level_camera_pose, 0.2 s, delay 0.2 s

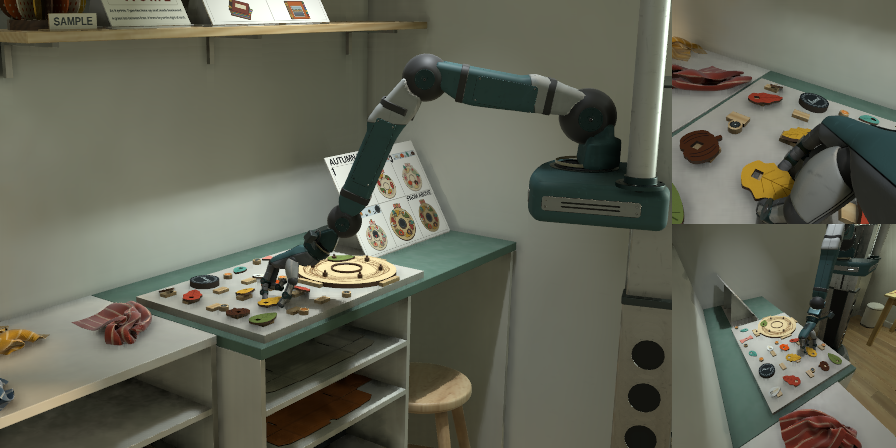R -137 643 1931, -30 88 -36, -76 0 64, 21, tips 16 22 125, 15 71 125, 6 44 74. Base. Camera 676, 0 24 97, 100 0 0
R466661733470588464424500564021t500500500i500500500m500500500 B500500500

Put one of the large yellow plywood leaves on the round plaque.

R466661733470588464423500564005t499504499i500497499m500500497
